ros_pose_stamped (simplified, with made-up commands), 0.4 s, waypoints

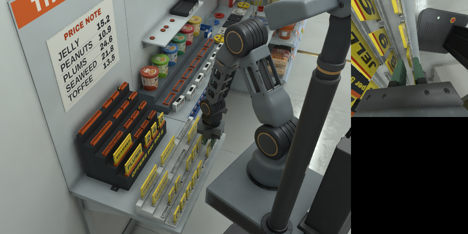R 351 -51 885, 1 0 -100, -95 -32 -1, 20. Base. Camera -229 786 1897, 51 -56 -66, -74 -67 0
pose: {position: {x: 0.3513, y: -0.0511, z: 0.8848}, orientation: {x: -0.811, y: 0.585, z: -0.003, w: 0.001}}
gripper: {position: 0.0197}
base: {forward: 0.0000, left: 0.0000, turn_left: 0.000}

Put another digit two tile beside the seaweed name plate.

pose: {position: {x: 0.3519, y: -0.0516, z: 0.8634}, orientation: {x: -0.814, y: 0.581, z: -0.003, w: 0.001}}
gripper: {position: 0.0127}
